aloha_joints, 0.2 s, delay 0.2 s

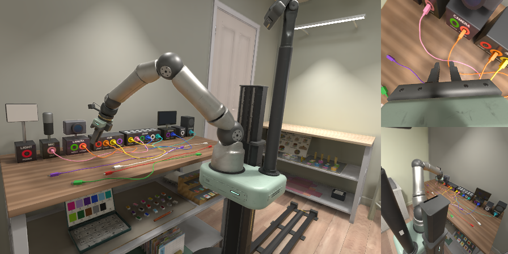R joints 21 44 -48 93 55 40 -43, 434 -517 99, 28 -32 -91, -76 -65 0, 24. Torso joints 467. Base. Camera 783 491 364, -70 -70 -17, -71 70 6
[0.372, 0.762, -0.829, 1.616, 0.966, 0.692, -0.750, 0.22, 0.467, 0.000, 0.000, 0.000]

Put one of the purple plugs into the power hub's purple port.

[0.373, 0.760, -0.715, 1.537, 0.938, 0.738, -0.914, 0.22, 0.467, 0.000, 0.000, 0.000]
